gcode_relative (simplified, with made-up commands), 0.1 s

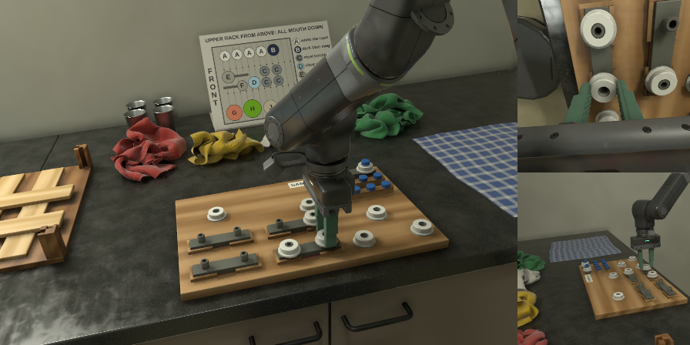R 516 253 914, 0 0 -100, 97 23 0, 32. Base. Camera -99 319 1375, 88 6 -48, 3 -100 -8

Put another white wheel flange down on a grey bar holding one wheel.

G91 G1 X0.3 Y0.3 Z-1.3 A0.0 B0.0 C0.0 S44.0
